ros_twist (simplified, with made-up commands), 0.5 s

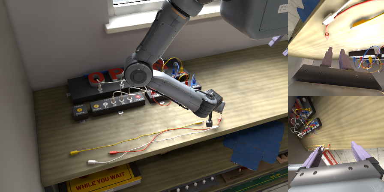R 210 -320 240, 13 51 -85, -18 -83 -53, 94. L 138 42 38, 50 -47 -73, 73 68 5, 25. Base. Camera -694 687 897, 74 -27 -62, -34 -94 0

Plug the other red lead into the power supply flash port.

right_twist: {linear: {x: 0.000, y: 0.000, z: 0.000}, angular: {x: 0.00, y: 0.00, z: 0.00}}
right_gripper: {position: 0.094}
left_twist: {linear: {x: -0.043, y: -0.052, z: -0.028}, angular: {x: -0.12, y: 0.00, z: 0.13}}
left_gripper: {position: 0.025}
cmd_vel: {linear: {x: 0.000, y: 0.000}, angular: {z: 0.000}}
